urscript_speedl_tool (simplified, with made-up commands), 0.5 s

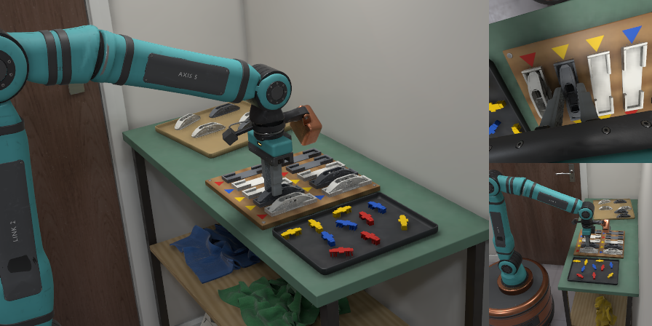R -1 719 1486, 0 100 0, -47 0 88, 21. Camera 761, -4 40 91, 100 9 0

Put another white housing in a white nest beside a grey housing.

speedl(in_tool([-0.001, 0.005, -0.022, 0.00, 0.00, 0.00]), a=5)
rq_move(184)
